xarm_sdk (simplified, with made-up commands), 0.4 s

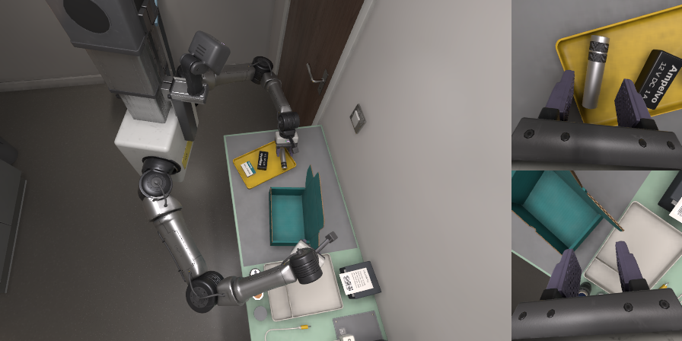R 583 -355 255, 23 42 -88, 86 -51 -2, 45. L 486 109 74, 7 -35 -93, -98 -20 0, 52. Base. Camera 370 -533 1220, 0 42 -91, 99 13 6
right.set_servo_cartesian([583.0, -354.9, 255.2, -178.5, -28.8, 58.8])
right.set_gripper_position(410)
left.set_servo_cartesian([486.4, 108.7, 74.3, 179.7, -20.9, -78.3])
left.set_gripper_position(475)
base.move(0.0, 0.0, 0.0)

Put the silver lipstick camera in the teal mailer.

right.set_servo_cartesian([620.4, -370.9, 282.1, -179.8, -30.2, 83.5])
left.set_servo_cartesian([485.9, 109.2, 74.3, 179.7, -21.0, -78.2])
base.move(0.0, 0.1, 0.0)
